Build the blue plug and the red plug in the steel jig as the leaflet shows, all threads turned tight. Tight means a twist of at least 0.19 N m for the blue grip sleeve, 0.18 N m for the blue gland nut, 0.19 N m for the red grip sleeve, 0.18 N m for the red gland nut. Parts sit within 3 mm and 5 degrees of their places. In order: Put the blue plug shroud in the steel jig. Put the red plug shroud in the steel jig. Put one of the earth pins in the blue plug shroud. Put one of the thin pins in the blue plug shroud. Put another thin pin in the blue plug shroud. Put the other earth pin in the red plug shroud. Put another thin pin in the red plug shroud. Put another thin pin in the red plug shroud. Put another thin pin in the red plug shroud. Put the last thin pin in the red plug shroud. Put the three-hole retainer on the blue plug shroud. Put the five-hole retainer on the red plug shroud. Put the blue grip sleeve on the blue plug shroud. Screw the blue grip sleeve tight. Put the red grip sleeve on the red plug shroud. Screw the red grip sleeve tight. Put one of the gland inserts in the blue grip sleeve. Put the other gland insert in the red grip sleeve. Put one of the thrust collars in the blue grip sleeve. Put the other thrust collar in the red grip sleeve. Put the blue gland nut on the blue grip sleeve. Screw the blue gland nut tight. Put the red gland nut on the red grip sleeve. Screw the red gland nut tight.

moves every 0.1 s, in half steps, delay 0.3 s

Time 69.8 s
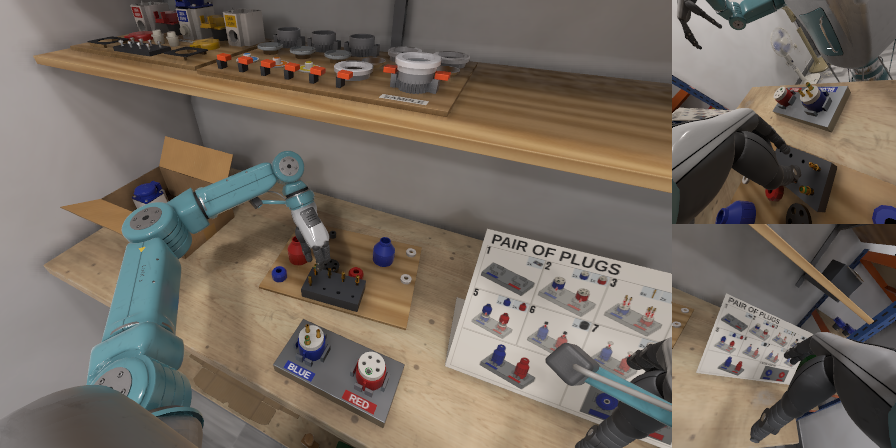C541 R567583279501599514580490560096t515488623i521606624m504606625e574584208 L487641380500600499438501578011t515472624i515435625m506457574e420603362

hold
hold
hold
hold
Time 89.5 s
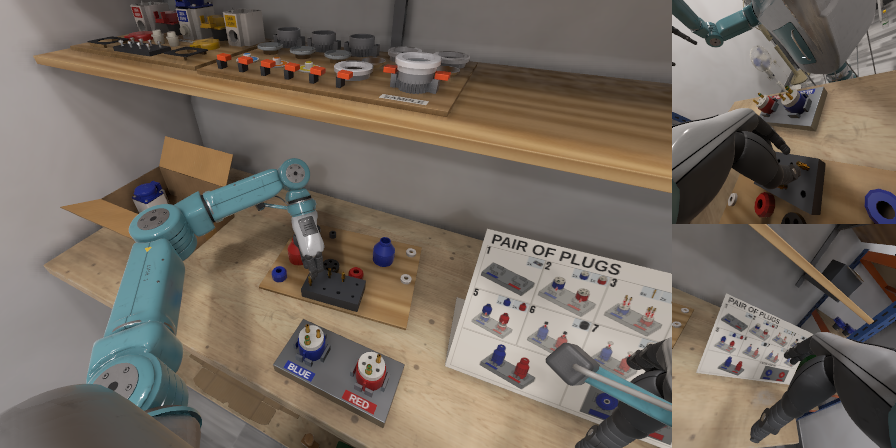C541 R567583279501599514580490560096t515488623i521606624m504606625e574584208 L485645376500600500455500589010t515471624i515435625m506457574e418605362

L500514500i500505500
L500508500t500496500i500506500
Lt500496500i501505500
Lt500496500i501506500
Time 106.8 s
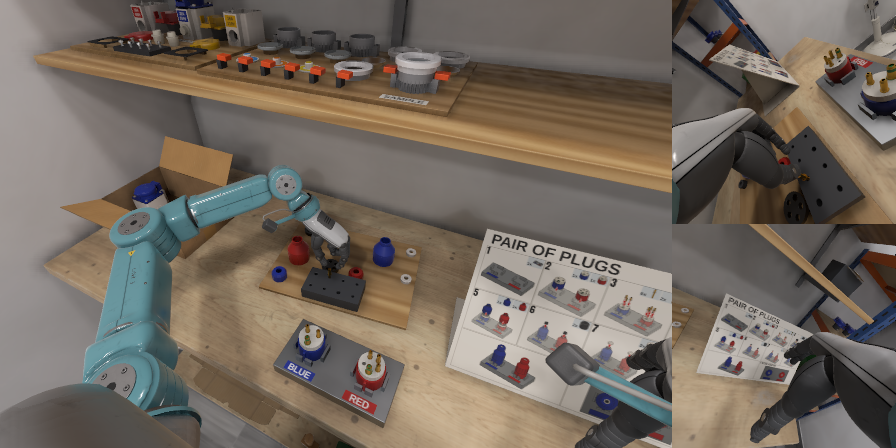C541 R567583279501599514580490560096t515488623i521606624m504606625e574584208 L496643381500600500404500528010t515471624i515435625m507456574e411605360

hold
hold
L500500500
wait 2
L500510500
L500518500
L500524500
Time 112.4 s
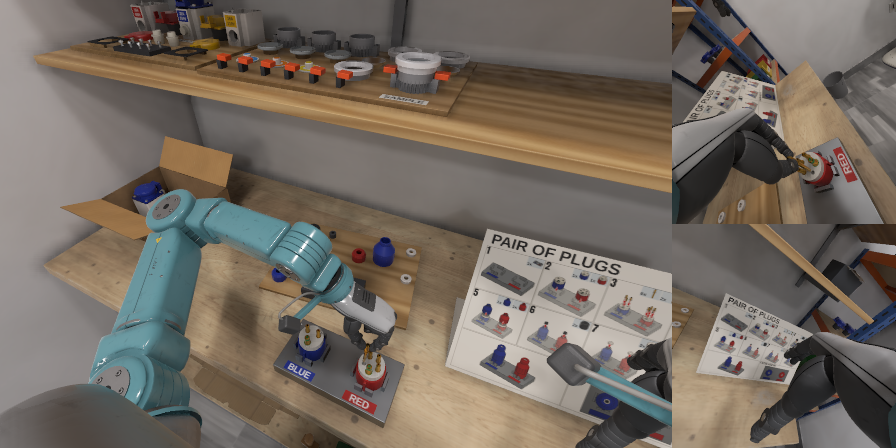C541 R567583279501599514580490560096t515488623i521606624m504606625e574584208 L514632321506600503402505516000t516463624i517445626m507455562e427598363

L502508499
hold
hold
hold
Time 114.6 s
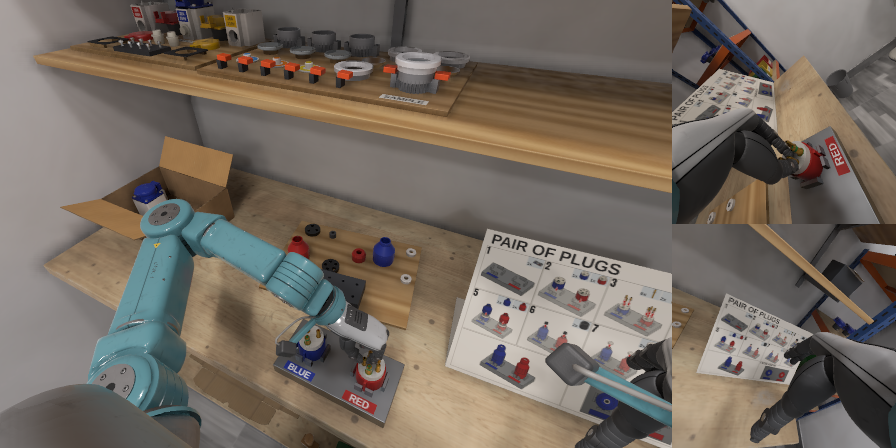C541 R567583279501599514580490560096t515488623i521606624m504606625e574584208 L513644322508600503402507517000t516464624i517446625m507455562e424603363

Lt500501500i500498500
L500496500t500502500i500498500
L498478501t500505500i499494500m500500502
L497462508500496500500t500503500i499496500
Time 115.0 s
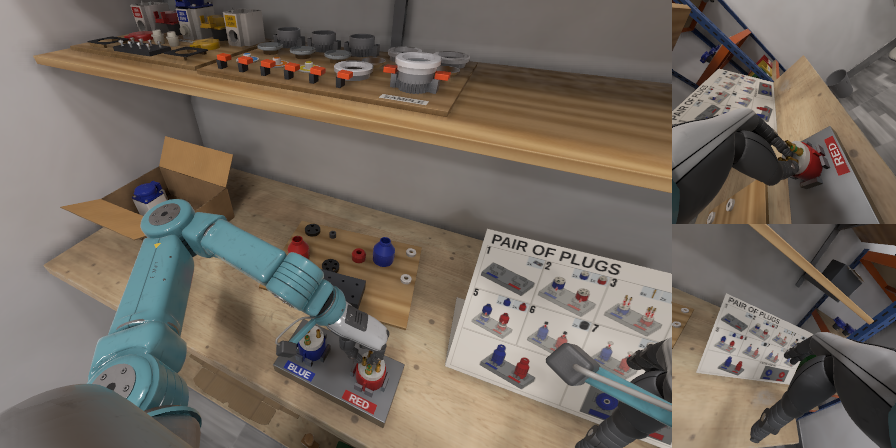C541 R567583279501599514580490560096t515488623i521606624m504606625e574584208 L513645322508600503402507517001t516465624i517443626m507455562e424603363

L490460534500486500500t500508501i499491500m500501507
L483470564497474499500t499512501i499488500m500501504
L475484589496464500500t500517500i500484500m499501507
L470494600496456502500t500518500i500483500m499500505
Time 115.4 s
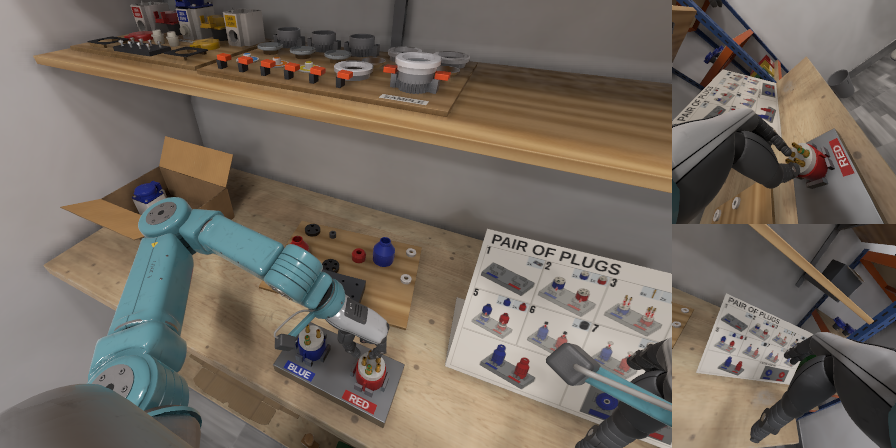C541 R567583279501599514580490560096t515488623i521606624m504606625e574584208 L513639324508600504401507512008t516470624i516438626m507455566e422601363

L469502603496452502500t500511500m500500505
L470506602497450499500t500504500
L470508602498448501500
L470508602496446502500
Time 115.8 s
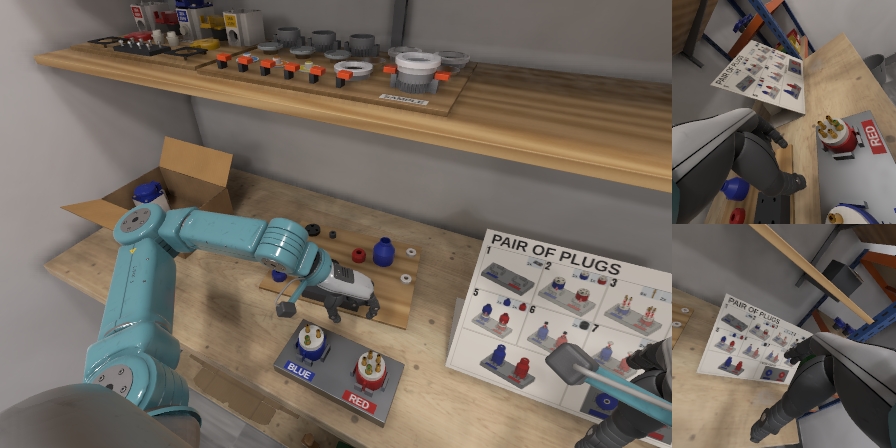C541 R567583279501599515580490560096t515488623i521606624m504606625e574584208 L507637344506600502402507482037t515490625i516418626m506456573e411604360

L470508602496444502500
L470510602496444502500
L470510602498444501500
L470510602498442501500
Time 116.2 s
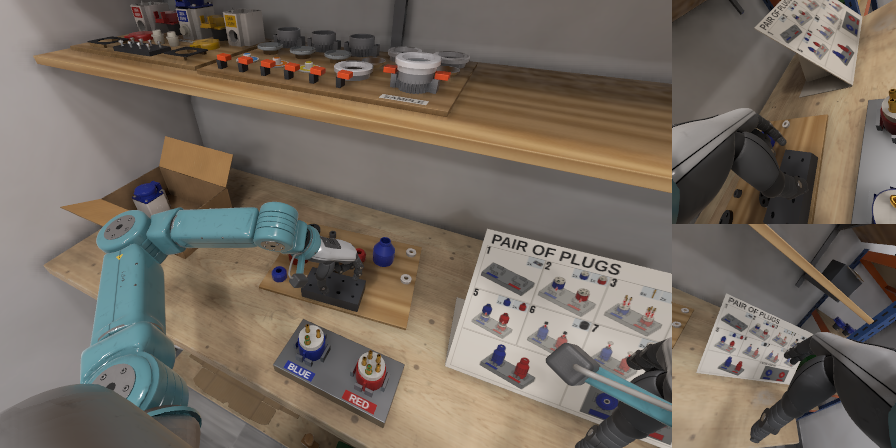C541 R567583279501599515580490560096t515488623i521606624m504606625e574584208 L501638366505600502416505446038t515490624i516416626m507456574e406605357

L470510602499442503500
L470508602499444503500
L470510602499444503500e527492513
L470510602499446503500e534492514
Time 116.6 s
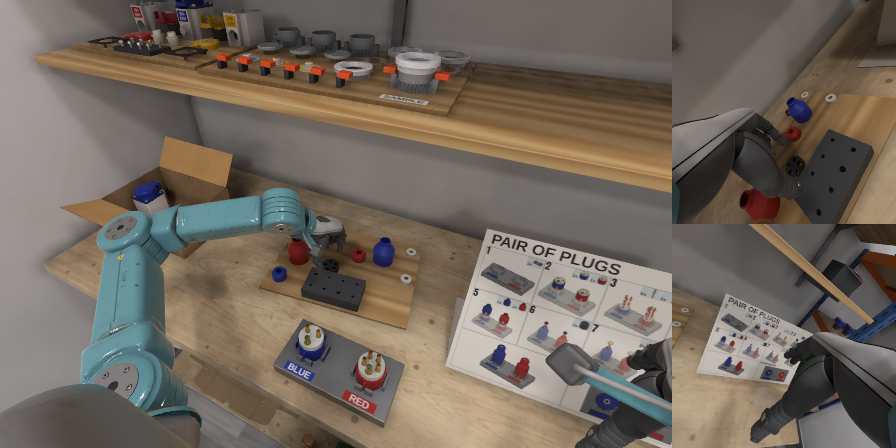C541 R567583279501599514580490560096t515488623i521606624m504606625e574584208 L495640388504600501445503416038t515490624i516416626m507456574e408606358

L473510603499448503500e537488515
L473516603499450503500e545496513
L474520600501452502500e550496515
L473530594501454502500
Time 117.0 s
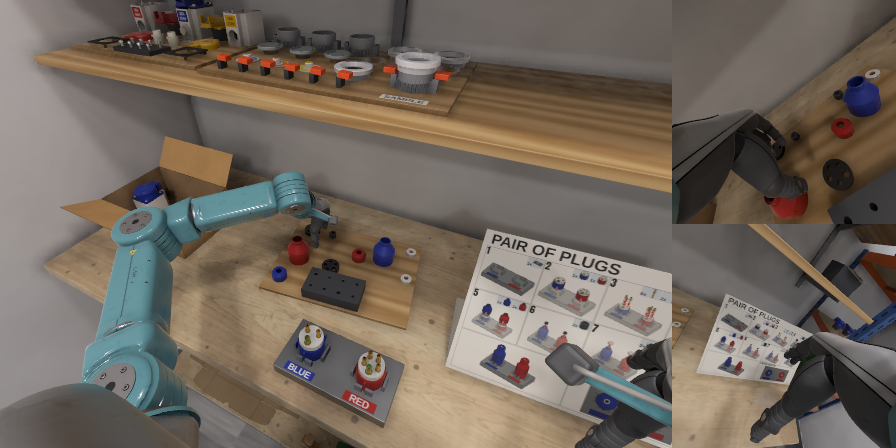C541 R567583279501599514580490560096t515488623i521606624m504606625e574584207 L488643409502600500482500402038t515490624i516416626m507456574e414604361

L479534580501462502500
L485540559501470502500
L493538535503480501500
L497530517503488501500
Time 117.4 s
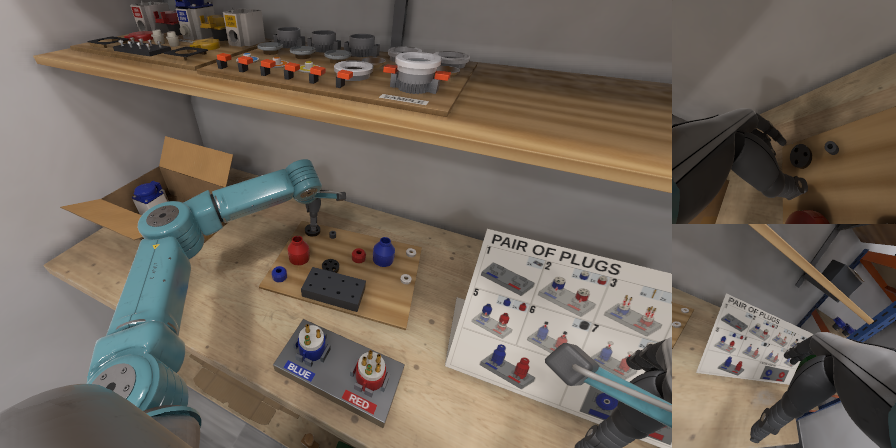C541 R567583279501599514580490560096t515488623i521606624m504606625e574584208 L483648429501600499515499401038t515490624i516416626m507456574e425604363

L500516504
L501506502
hold
hold
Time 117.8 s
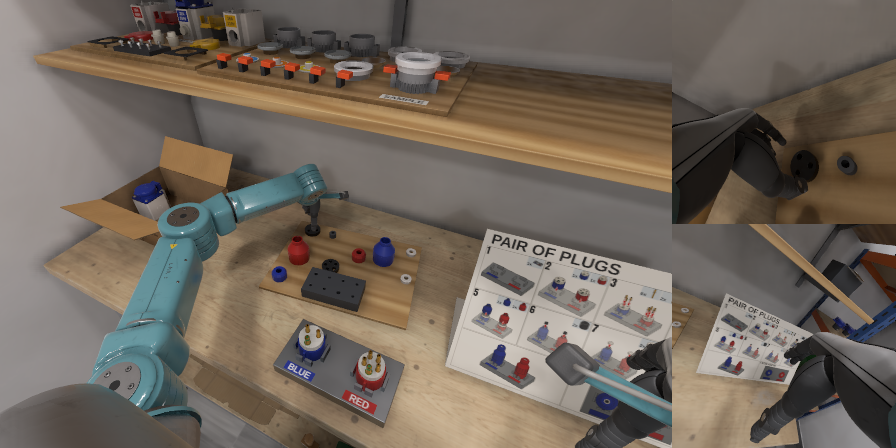C541 R567583279501599514580490560096t515488623i521606624m504606625e574584208 L482654434500600500525500403038t515490624i516416626m507456574e430606364

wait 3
L501506497
L501516497
L502528499
L500534500t500496500i500502500
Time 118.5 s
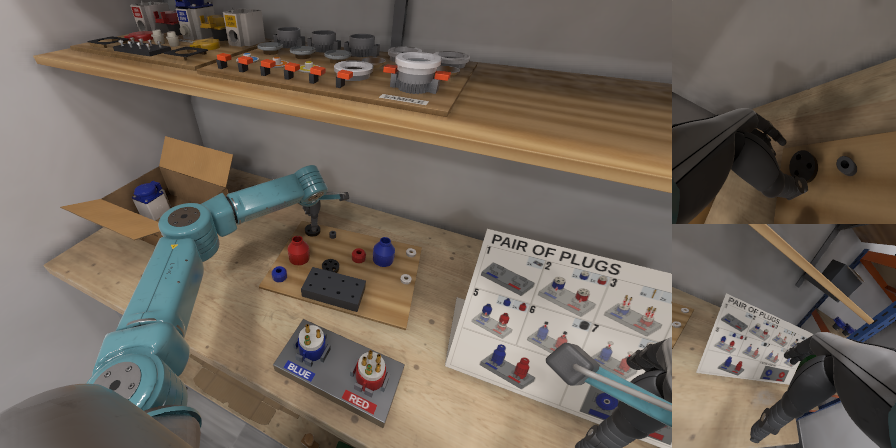C541 R567583279501599514580490560096t515488623i521606624m504606625e574584208 L482655434500600500525500403038t515490624i516416626m507456574e430606364

L500530500t500494500i500505500
L500520500t500494500
L500510500t500496500i500505500
Lt500497500i500505500
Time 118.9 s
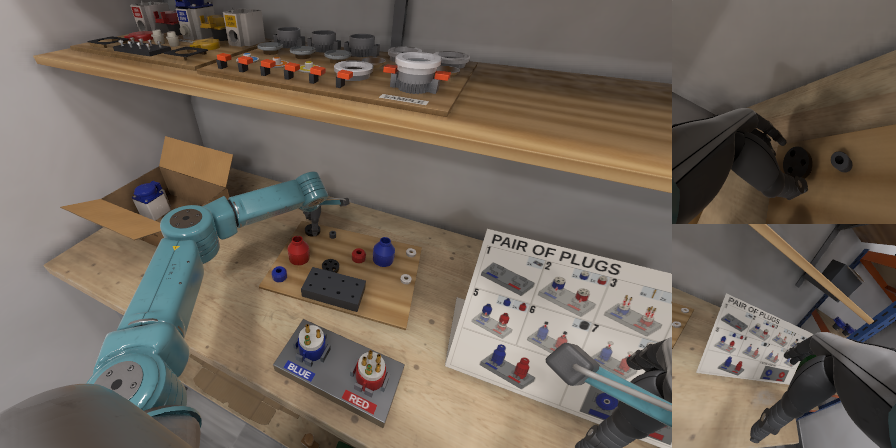C541 R567583279501599514580490560096t515488623i521606624m504606625e574584208 L482660434500600500525500403036t515488624i516417626m507456574e430608364

Lt500497500i500505500
Lt500499500i500502500
Lt500493499i500506499m500500498
Lt501488498i501511498m500500497
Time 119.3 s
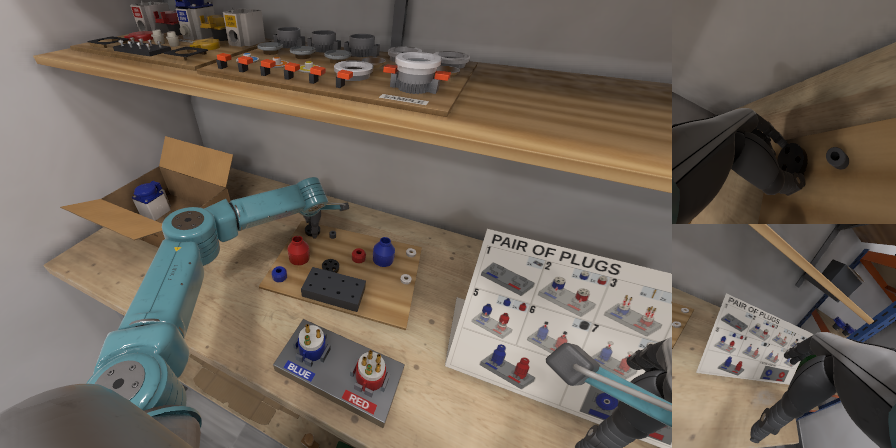C541 R567583279501599514580490560096t515488623i521606624m504606625e574584208 L482662434500600500525500403028t515484625i515423626m507456574e430608364

Lt501487498i501512498m500500497
Lt501486498i501514498m500500497
Lm500500497
Lm500500497
Lm500500497
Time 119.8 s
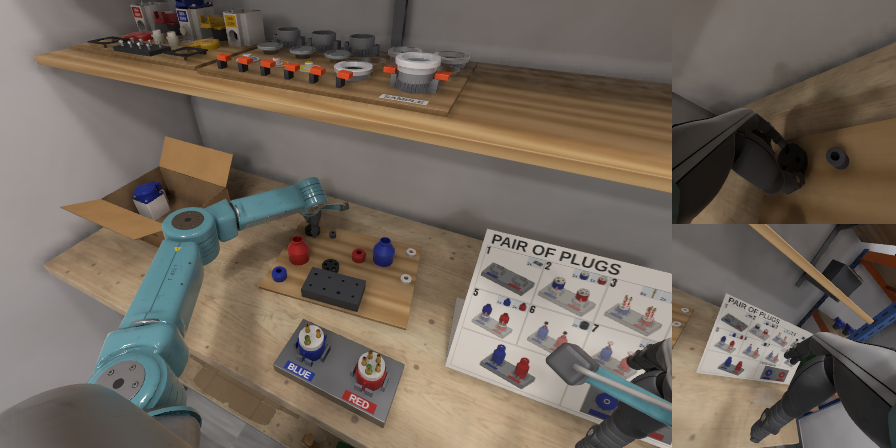C541 R567583279501599514580490560096t515488623i521606624m504606625e574584208 L482662434500600500525500403027t515482624i515424625m507456570e430608364

L500490500500502500500
L500470500500508500500m500500497
L500450491500522500500
L501438479500542500500m500500497
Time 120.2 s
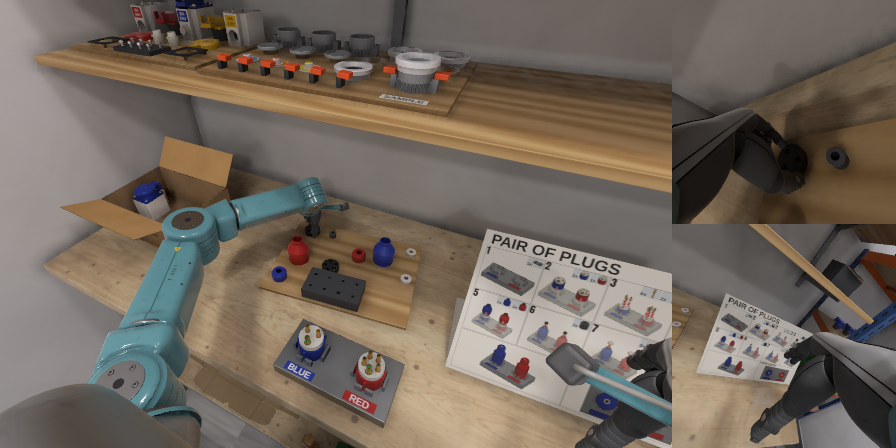C541 R567583279501599514580490560096t515488623i521606624m504606625e574584208 L482662434500600500524500403027t515482624i515425626m507456567e430608364

L502440463500556500500
L504448449500564500500
L504458440498566501500m500499499
L505466437497568499500
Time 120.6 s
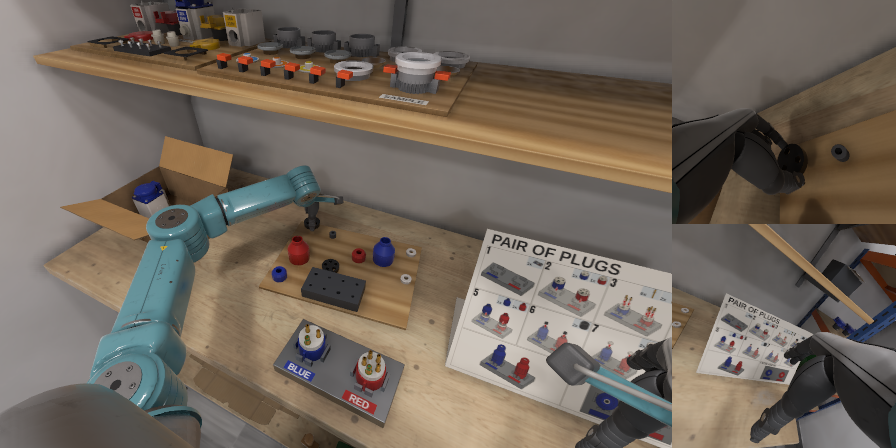C541 R567583279501599514580490560096t515488623i521606624m504606625e574584208 L482650430500600501498501400027t515482624i515425626m507456564e421606363

L505476435497568499500
L504482436499566498500
L505486437500566500500
L504490437498568501500
